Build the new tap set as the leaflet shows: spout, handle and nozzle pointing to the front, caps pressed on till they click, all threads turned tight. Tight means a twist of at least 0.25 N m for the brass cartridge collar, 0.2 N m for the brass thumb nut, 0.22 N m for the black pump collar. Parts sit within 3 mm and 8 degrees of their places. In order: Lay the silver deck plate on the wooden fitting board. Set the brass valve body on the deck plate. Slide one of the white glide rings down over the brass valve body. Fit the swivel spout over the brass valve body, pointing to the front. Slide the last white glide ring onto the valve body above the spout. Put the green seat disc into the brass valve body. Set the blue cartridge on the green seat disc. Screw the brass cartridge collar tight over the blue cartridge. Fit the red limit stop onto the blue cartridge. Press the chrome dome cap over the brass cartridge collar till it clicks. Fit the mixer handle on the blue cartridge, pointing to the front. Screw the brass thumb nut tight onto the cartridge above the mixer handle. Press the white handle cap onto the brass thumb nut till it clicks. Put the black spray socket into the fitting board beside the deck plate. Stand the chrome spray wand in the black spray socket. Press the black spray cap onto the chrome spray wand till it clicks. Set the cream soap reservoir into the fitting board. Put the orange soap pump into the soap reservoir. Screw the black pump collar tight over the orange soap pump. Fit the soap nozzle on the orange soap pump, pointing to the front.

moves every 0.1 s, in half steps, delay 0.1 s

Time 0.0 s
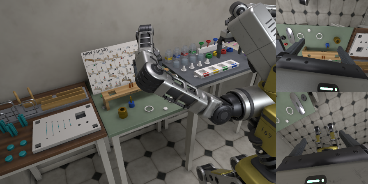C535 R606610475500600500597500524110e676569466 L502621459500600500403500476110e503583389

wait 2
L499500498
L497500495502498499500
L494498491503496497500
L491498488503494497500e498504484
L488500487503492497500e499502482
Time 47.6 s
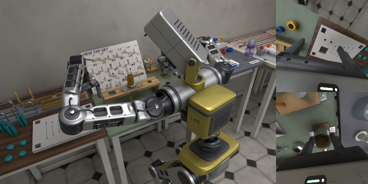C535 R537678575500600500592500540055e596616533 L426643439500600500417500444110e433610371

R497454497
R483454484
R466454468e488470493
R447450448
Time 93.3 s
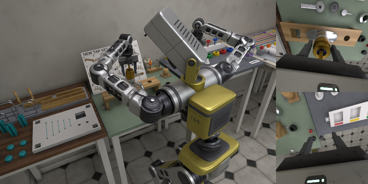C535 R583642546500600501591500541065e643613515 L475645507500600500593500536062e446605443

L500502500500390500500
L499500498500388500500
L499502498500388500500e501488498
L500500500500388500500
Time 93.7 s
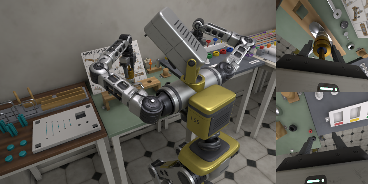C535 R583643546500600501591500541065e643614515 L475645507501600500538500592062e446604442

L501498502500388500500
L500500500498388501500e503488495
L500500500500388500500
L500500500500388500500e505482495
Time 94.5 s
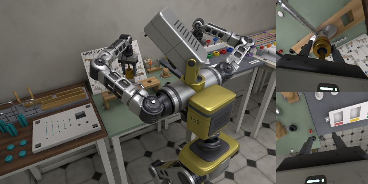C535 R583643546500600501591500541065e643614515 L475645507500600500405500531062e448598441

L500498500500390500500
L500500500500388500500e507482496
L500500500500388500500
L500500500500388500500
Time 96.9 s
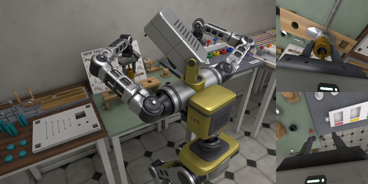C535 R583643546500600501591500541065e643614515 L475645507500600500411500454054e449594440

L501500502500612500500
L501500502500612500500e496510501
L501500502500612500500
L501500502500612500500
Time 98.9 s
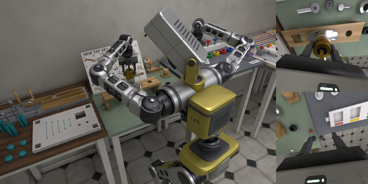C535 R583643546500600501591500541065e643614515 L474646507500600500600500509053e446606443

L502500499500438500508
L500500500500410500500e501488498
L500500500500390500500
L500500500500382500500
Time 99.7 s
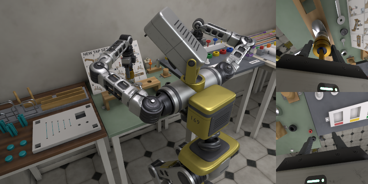C535 R583643546500600501591500541065e643614515 L475646507500600500510500600061e446603442

L500500500500380500500
L500498500500380500500e503484495
L500500500499378498500
L500500500500378500500e505482495
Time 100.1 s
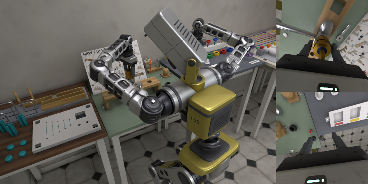C535 R583642546500600501591500541065e643614515 L475645507500600500429500570061e447600441

L500500500500380500500
L502500499500380500500e507480496
L500500500500380500500
L500500500500380500500
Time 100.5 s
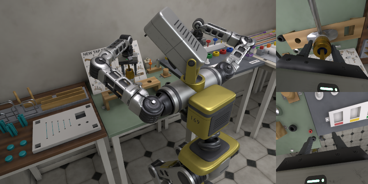C535 R583643546500600501591500541065e643614515 L475646507500600500401500489061e448596440

L500500500500380500500e507480496
L498500501500380500500
L500498500500384500500
L500500500500400500500e509482495
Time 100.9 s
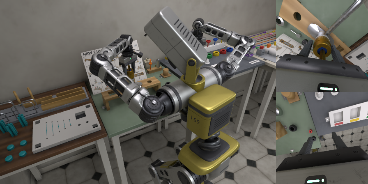C535 R583642546500600501591500541065e643613515 L475645507500600500445500416061e450592440

L500500500500426500488
L500500500502480499500
L500500500500536500500
L500500500500576500500
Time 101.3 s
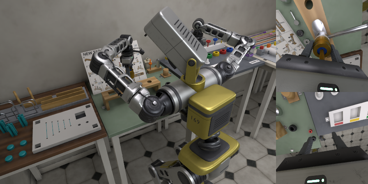C535 R583643546500600501591500541065e643614515 L475645507500600500477500403054e451590439

L500500500500596500500e492516502
L500500500500604500500
L500500500500606500500e494514502
L500500500500606500500
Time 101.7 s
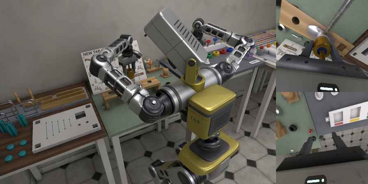C535 R583643546500600501591500541065e643614515 L475646507500600500420500440055e449594440

L500500500500606500500
L500500500500604500500e495514503
L500500500500604500500
L500500500500606500500
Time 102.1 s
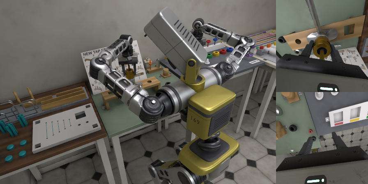C535 R583642546500600501591500541065e643614515 L475646507500600500401500513055e448597440

L500500500500606500500e497512503
L500500500500606500500
L500500500500602500500
L500500500500588500500e499506504
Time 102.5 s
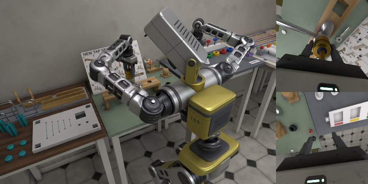C535 R583643546500600501591500541065e643614515 L475646507500600500439500579055e447600441

L500500500500568500500
L500500500500538500500
L500500500500514500500
hold
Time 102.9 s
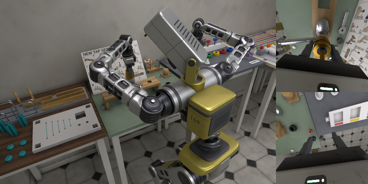C535 R583643546500600501591500541065e643614515 L475646507500600500475500597055e447601441

hold
L500500500500500500490
hold
hold
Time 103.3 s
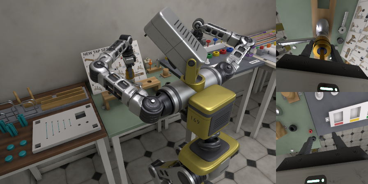C535 R583643546500600501591500541065e643614515 L475646507500600500476500597054e447602441

hold
L500500500500502500500
L500500500500510500500
L500500500500520500500
L500500500500528500500
L500500500500534500500
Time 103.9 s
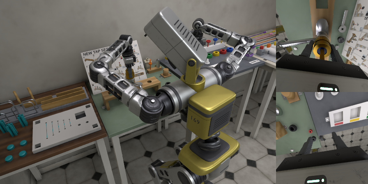C535 R583643546500600501591500541065e643614515 L475646507500600500483500599054e446602441

L500500500500538500500
L500500500500538500500
L500500500500528500500
L500500500500518500500
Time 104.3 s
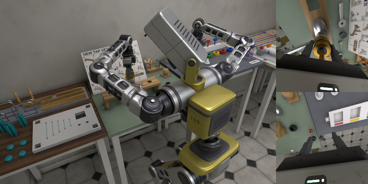C535 R583643546500600501591500541065e643614515 L475646507500600500509500600054e446603442

L500500500500514500500
L500500500500514500500
L500500500500514500500e502494499
L500500500500512500500
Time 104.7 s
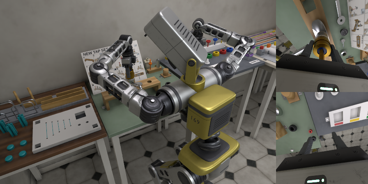C535 R583643546500600501591500541065e643614515 L475646507500600500521500598054e446604442

L500500500500512500500
L500500500500514500500
L500500500500514500500
L500500500500514500500
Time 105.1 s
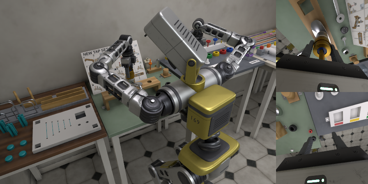C535 R583643546500600501591500541065e643614515 L475646507500600500529500596054e446603442

L500500500500514500500
L500500500500514500500
L500500500500514500500
L500500500500516500500
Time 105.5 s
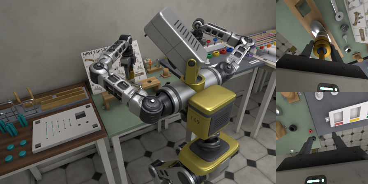C535 R583643546500600501591500541065e643614515 L475646507500600500538500593054e446604442

L500500500500516500500
L500500500500514500500
L500500500500496500500
hold
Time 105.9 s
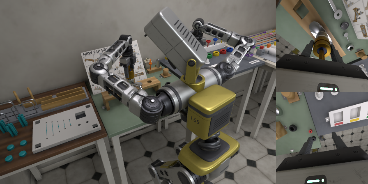C535 R583643546500600501591500541065e643614515 L475646507501600500546500589054e446604442

hold
L500500500500500500500
hold
L500500500500502500500
L500500500500508500500
L500500500501514502500
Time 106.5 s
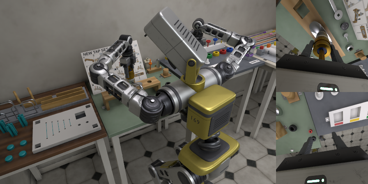C535 R583643546500600501591500541065e643614515 L475646507501600500544500590054e446604442

L500500500501516502500
L502500499500516500500
L502500499500512500500
hold
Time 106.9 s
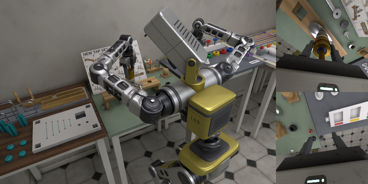C535 R583643546500600501591500541065e643614515 L475646507500600500551500586054e446605442

hold
L500500500500510500500
L500500500500516500500
L500500500500518500500
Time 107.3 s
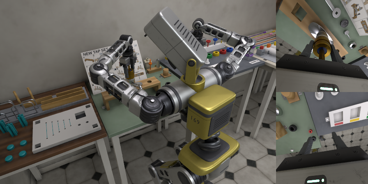C535 R583643546500600501591500541065e643614515 L475646507500600500555500584054e446605442

L501500502500516500500
L501500502500512500500
hold
hold
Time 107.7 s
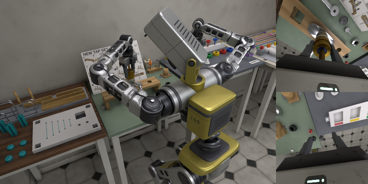C535 R583642546500600501591500541065e643614515 L475646507500600500563500578053e446605442

R490502486500506500495 L500500500500500500500
R478510473500514500485 L500500500500498500500
R463540462500524500500 L500500500500496500500
R455572456500532500489 L500500500500492500500
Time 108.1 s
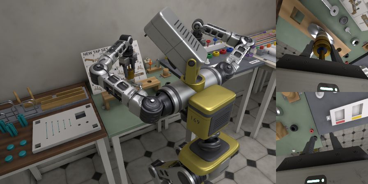C535 R581643543500600501593500536050e642614515 L475646507500600500563500578053e446605442

R453590455500536500500 L500500500500490500500
R456596458500536500500 L500500500500490500500
R459600463500536500500 L500500500500492500500
R465596470501534502500e481508515 L500500500500494500500
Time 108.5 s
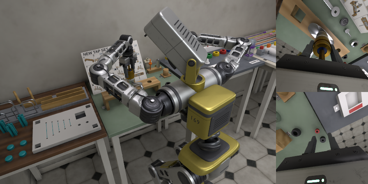C535 R571661534501600501599499512039e640616517 L475646507500600500558500581053e446605442

R476580480499528502500e487508512
R487560489499520502500e489506507 L500500500500498500512
R497538495500510500500e495506503 Le502494499
R500518500500504500500 L501496502
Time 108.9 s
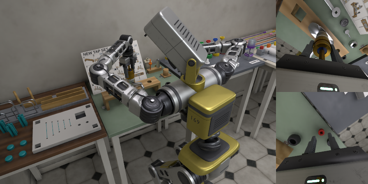C535 R566679529501600500600500491039e637618520 L475646507500600500556500583065e446605442

L500478500
L500460500
L500442500
L500436500
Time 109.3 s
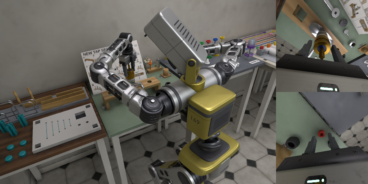C535 R565681529501600500599499489039e636618520 L475641507500600500555500583065e447602442

L500436500e520454497
L499438496e520448490
L487444476500502500500e507450471
L471456454e485464452
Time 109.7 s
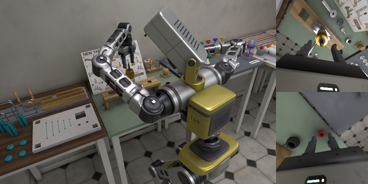C535 R566681529500600500599500489039e636618520 L475628507500600500556500583065e451594442

L452466430500502500500e468470426
L443480412500504500500e457482410
L437498405500504500500e449504404
L435516406500504500500e448522406
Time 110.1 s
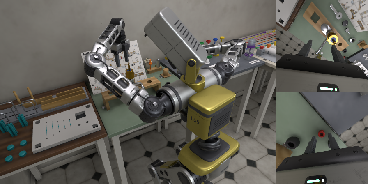C535 R566681529500600500599500489039e636618520 L466620493500600501557500582065e445587427

R498500501 L434534410e452534407
L435544414498504501500e459542410
L436546416498504499500e466548412
L434544416498504501500e474550410
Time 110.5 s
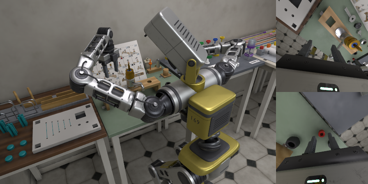C535 R565681529500600500599500489039e636618520 L452626474500600501560500580065e435594407

L433540414500504500500e484548409
L433538412500504500500e492548409
L435534412498504501500e499548413
L438534415498504501500e506544422
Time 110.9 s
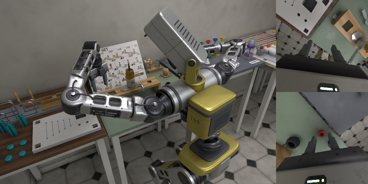C535 R565681529500600500599500489039e636618520 L438635455500600501562499578065e431605387

L449526433
L464520452
L481516474
L493512489
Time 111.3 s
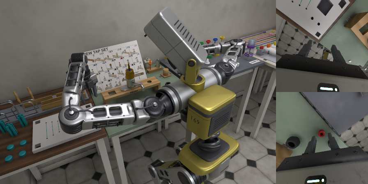C535 R565681529500600500599500489039e636618520 L427641440500600500563499577065e432613373

hold
hold
hold
R500518500
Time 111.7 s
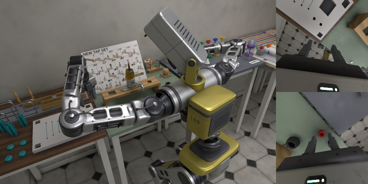C535 R565681529500600500599500489039e636618520 L426643439500600500563500577065e432614372

R499536502
R499538502501500502500
R501526502
R502512499
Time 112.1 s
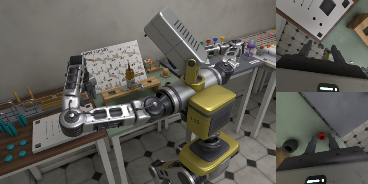C535 R565687529500600500599500489039e636620521 L426643439500600500563500577065e432614372

hold
hold
R500500500500500500474
hold
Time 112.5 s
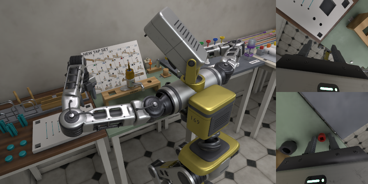C535 R565688529500600501599500489039e636620521 L426643439500600500563500577065e432614372

hold
hold
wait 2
R487480497500498500500
R471460491500494500500
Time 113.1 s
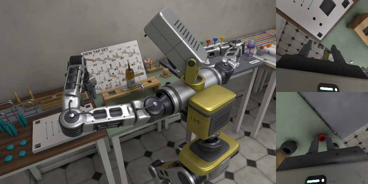C535 R565688529500600500599500489023e636620521 L426643439500600500563500577065e432614372

R446440484500490500500
R428426478500486500500
R417418475500486500500
R412418474500484500500e414448525
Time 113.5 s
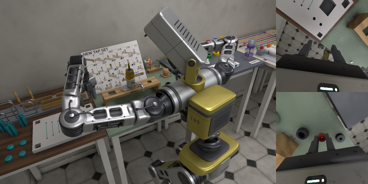C535 R553674526500600501600500498023e627615525 L426643439500600500563500577065e432614372

R412418474500484500500e409442516
R412416474500484500500
R412416474500484500500
R413416476500484500500
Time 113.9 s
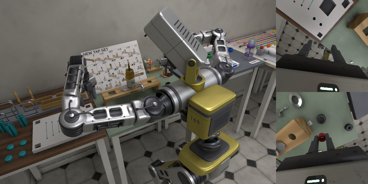C535 R534656520500600501600500509023e608603529 L426643439500600500563500577065e432614372

R415416477500484500500
R413416478501486502500
R411418478501486502500e411456470
R408422481500484500500e407460463
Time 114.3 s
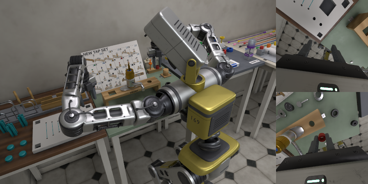C535 R515638515500600501598500521023e588594527 L426643439500600500563500577065e432614372

R402430481500484500500e399470455
R395442481500484500500e394478446
R391454480501484502500
R393466479501486502500
